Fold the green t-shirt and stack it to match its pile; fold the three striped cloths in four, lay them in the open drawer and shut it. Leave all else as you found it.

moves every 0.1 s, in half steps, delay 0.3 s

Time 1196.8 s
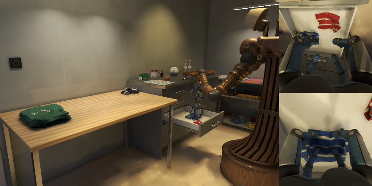C514 R676709822500600500400500499071t500455679i546500679m500546679r454500679e776609826 L657634760500597524501524403072t500546679i546500679m500454679r454500679e657601645

R501506498
hold
R502500501
hold
hold
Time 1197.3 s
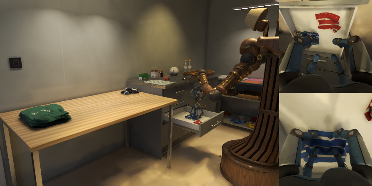C514 R676710822500600500400500499071t500455679i546500679m500546679r454500679e776609826 L657634760500597524501524403072t500546679i546500679m500454679r454500679e658601645

R503504500
R503508500
Rm499501501r500500501
hold
Rr499501501
hold
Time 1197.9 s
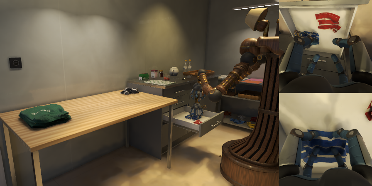C514 R676710822499600500400499499071t500455679i546500679m501545678r455500678e776609826 L657634760500597524501524403072t500546679i546500679m500454679r454500679e658600645

R502506501 L502498501
R494504505m499502502
R486504512
R483504517m498504502r498502501
R480504518
R481504516m498506502
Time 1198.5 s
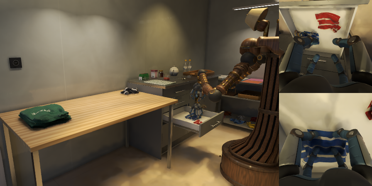C514 R675710823499600501400499498069t500455679i546500679m501544678r455499678e775609826 L657634760500597524501524403072t500546679i546500679m500454679r454500679e657601645

R484502516r497502501
R492502511m498507502
Rr497501501
hold
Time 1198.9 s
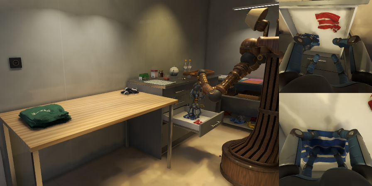C514 R670710826499600500400499498069t500455679i546500679m500543678r455500679e769606825 L657634760500597524501524403072t500546679i546500679m500454679r454500679e657600645

R503504500m499506501
R500504500
R493504507r498500501
R485504514
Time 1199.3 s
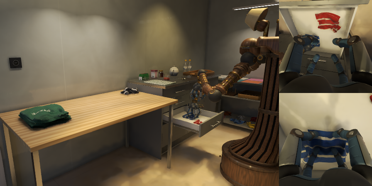C514 R669710828499600500400499499071t500455679i546500679m499546679r454501679e768605825 L657634760500597524501524403072t500546679i546500679m500454679r454500679e657601645

R483504517
R482504519m500503502
R482504519
R481504516
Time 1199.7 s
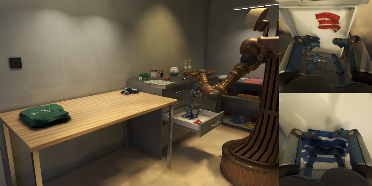C514 R666710830499600500400499499073t500455679i546500679m500547679r455500679e765604824 L657634760500597524501524403072t500546679i546500679m500454679r454500679e657600645

R481504516
R482504519
R482504519
R484504516r497501500
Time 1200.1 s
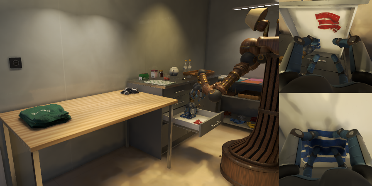C514 R661710834499600500400499498071t500455679i546500679m501545679r455500679e758600822 L657634760500597524501524403072t500546679i546500679m500454679r454500679e657600645

R491504509m498505501
hold
Rr497501501
hold
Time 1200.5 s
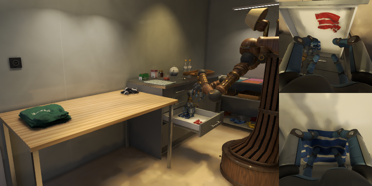C514 R657710837499600500400499499071t500455679i546500679m501545679r455500679e750596818 L657634760500597524501524403072t500546679i546500679m500454679r454500679e657600645

R506500499
R506492499
R504482501
R504474501m500501500r501500500
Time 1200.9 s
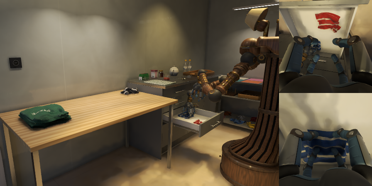C514 R656710837499600500400499498072t500455679i546500679m500546679r453500679e750595818 L657634760500597524501524403072t500546679i546500679m500454679r454500679e657600645

R506472499m501497499e504490518
R504472498m501496499r502499499e501490513
R503470500e506496512
R516462494498500503500e538510529
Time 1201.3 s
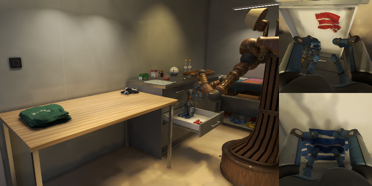C514 R657706837500600500400500499075t500455679i546500679m499550680r452501679e752596820 L657634760500597524501524403072t500546679i546500679m500454679r454500679e657601645

R531452490497500508500e569522544
R541444490496500512500e582526543
R546440486496500512500e587526537
R548434485495500514500e586524531
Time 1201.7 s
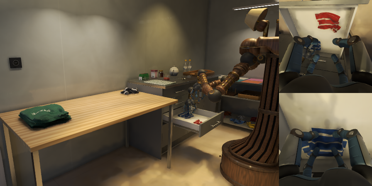C514 R659699837498600500400498499072t500455679i546500679m500546679r454500679e758596826 L657634760500597524501524403072t500546679i546500679m500454679r454500679e657601645

R548434485495500514500
R540446489496500509500
R521474495
hold
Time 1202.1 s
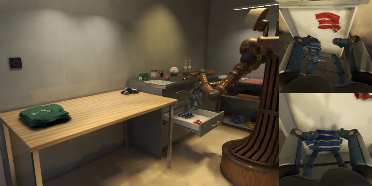C514 R668684834487599498401487499072t500455679i546500679m500546679r454500678e779602835 L657634760500597524501524403072t500546679i546500679m500454679r454500679e658601645

R501500498
hold
R513488499
R537466499500500503500
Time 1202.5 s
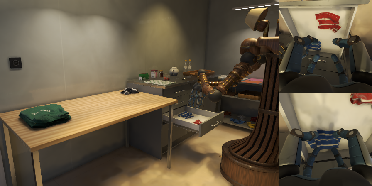C514 R671680833484599497401484499072t500455679i546500679m500546679r454500678e787605837 L657634760500597524501524403072t500546679i546500679m500454679r454500679e658600645

R554450499
R560446501502500501500
R558446502502500501500e551502514
R559446500502500501500e550500513
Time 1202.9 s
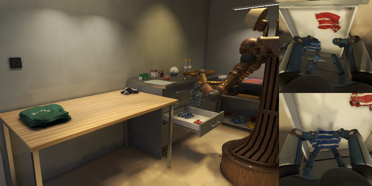C514 R675676832484599497401483499072t500455679i546500679m500546679r454500678e791606838 L657634760500597524501524403072t500546679i546500679m500454679r454500679e657600645

R559446500e546500511
R559446500500500500500e545498510
R559446500502500501500
R559446503
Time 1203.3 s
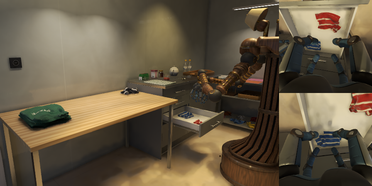C514 R689663833481598499402481499072t500455679i546500679m500546679r454500678e804607840 L657634760500597524501524403072t500546679i546500679m500454679r454500679e657601645

R558448504501500498500
R559452510504500498500
R560454513504500498500
R560456516504500498500e541478519
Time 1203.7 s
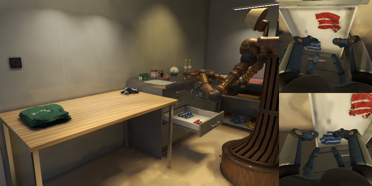C514 R701652833480598500402480499072t500455679i546500679m500546679r454500678e816608841 L657634760500597524501524403072t500546679i546500679m500454679r454500679e657601645

R559456517505500496500e545454540
R559454517505500496500e548430556
R548462512504500498500e541434549
R524482505e519464526
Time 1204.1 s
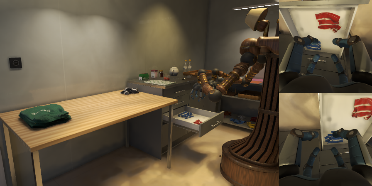C514 R715641836480598504402480498072t500455679i546500679m500546679r454500678e826605844 L657634760500597524501524403072t500546679i546500679m500454679r454500679e657601645

R507496500
hold
hold
R501496498 L501496498
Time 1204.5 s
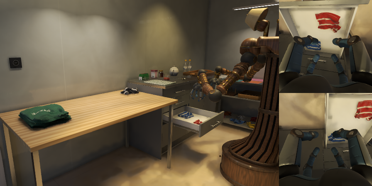C514 R723635839481598506402481498072t500455679i546500679m500546679r454500678e835594852 L657634760500597524501524403072t500546679i546500679m500454679r454500679e657601645

R501490498e496490502 L501490498e497488500
R501480498e497480500 L503480500e497478500
R501470498e497470500 L503470500e499470502
R501462498e497464500 L501462498e499464502
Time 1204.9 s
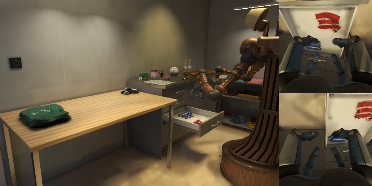C514 R723634838481598506402482498072t500455679i546500679m500546679r454500678e834594853 L657634760500597524501524403072t500546679i546500679m500454679r454500679e657600645

R502454501e496458502 L501454498e496458502
R503448500e495456504 L501448498e495456504
R501450498e496458502 L501452498e497458505
R500458500e497460500 L503458500e498460503
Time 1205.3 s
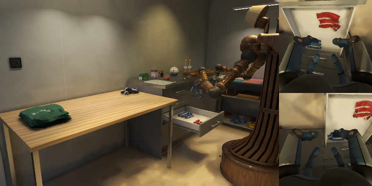C514 R723627838482598506402482498072t500455679i546500679m500546679r454500678e834587853 L657626760500597524501524403072t500546679i546500679m500454679r454500679e657594645

R502460501e497460500 L503460500e499460502
R503462500e498460499 L500462500e502460501
R501458498e497458500 L501456498e499458502
R501458498e497458500 L501458498e499460502
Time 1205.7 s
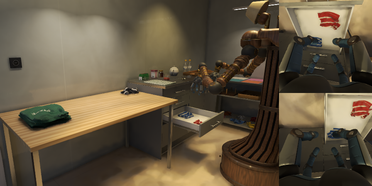C514 R723616839482598506402482498072t500455679i546500679m500546679r454500678e834578853 L657616760500597524501524403072t500546679i546500679m500454679r454500679e656584645

R503458500e497460500 L501458498e499460502
R503460500e498462499 L503460500e499460502
R501460498e497460500 L503460500e499460502
R501458498e496458502 L501458498e499460502
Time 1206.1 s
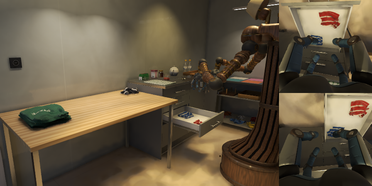C514 R723607839482598506402482498072t500455679i546500679m500546679r454500678e834569853 L657607760500597524501524403072t500546679i546500679m500454679r454500679e656575645

R501458498e497460500 L501458498e499460502
R501458498e497460500 L501460498e499460502
R503460500e497460500 L503460500e499460502
R503460500e497460500 L503460500e499460502
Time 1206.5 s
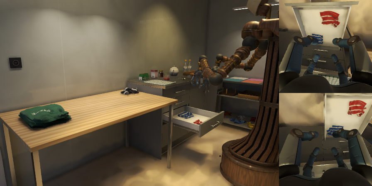C514 R723598839482598506402482498072t500455679i546500679m500546679r454500678e834560853 L657598760500597524501524403072t500546679i546500679m500454679r454500679e656566645

R501460498e497460500 L501460498e500460503
R501458498e497460500 L501458498e500460503
R501458498e497460500 L501458498e499460502
R503464500e498460499 L501462498e499460502
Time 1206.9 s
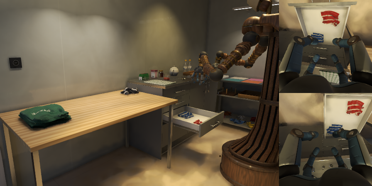C514 R723589839482598506402482498072t500455679i546500679m500546679r454500678e834551853 L657589760500597524501524403072t500546679i546500679m500454679r454500679e656557645

R503472500e502464497 L501472498e503464500
R501482498e500476497 L503482500e503476500
hold
hold
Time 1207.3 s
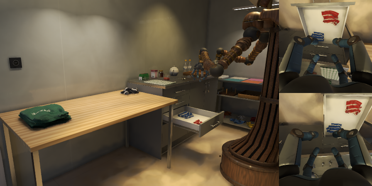C514 R723581839482598506402482498072t500455679i546500679m500546679r454500678e834542853 L657581760500597524501524403072t500546679i546500679m500454679r454500679e657548645

hold
hold
L501496498
hold
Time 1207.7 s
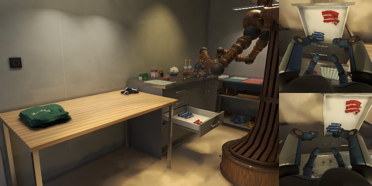C514 R723580839482598506402482498072t500455679i546500679m500546679r454500678e834539853 L657580760500597524501524403072t500546679i546500679m500454679r454500679e657545645

B500503500
B500510500
B500517500
B500524500
